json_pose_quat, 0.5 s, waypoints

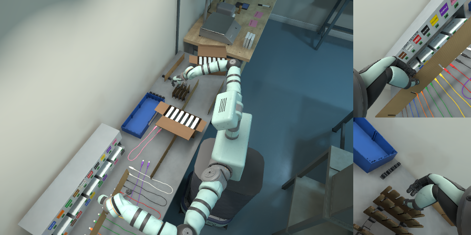R 490 -483 93, 5 0 -100, 98 -19 5, 16, tips 13 25 104, 20 54 105, 5 55 105. L 516 482 243, 0 0 -100, -99 10 0, 0, tips 13 -33 104, 20 -45 106, 5 -44 106. Base. Camera 156 661 1348, 15 -56 -81, -95 -31 3
{"right": {"position": [0.490, -0.483, 0.093], "rotation": [0.015, 0.770, 0.638, 0.018], "gripper": 0.016, "thumb": [0.013, 0.025, 0.104], "index": [0.020, 0.054, 0.105], "middle": [0.005, 0.055, 0.105]}, "left": {"position": [0.516, 0.482, 0.243], "rotation": [0.001, -0.670, 0.742, 0.000], "gripper": 0.000, "thumb": [0.013, -0.033, 0.104], "index": [0.020, -0.045, 0.106], "middle": [0.005, -0.044, 0.106]}, "base": [0.000, 0.000, 0.000]}

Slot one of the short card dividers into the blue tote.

{"right": {"position": [0.492, -0.487, 0.089], "rotation": [0.019, 0.775, 0.631, 0.017], "gripper": 0.008, "thumb": [0.013, 0.032, 0.103], "index": [0.020, 0.049, 0.104], "middle": [0.005, 0.050, 0.104]}, "left": {"thumb": [0.012, -0.041, 0.101], "index": [0.019, -0.042, 0.104], "middle": [0.005, -0.040, 0.103]}}
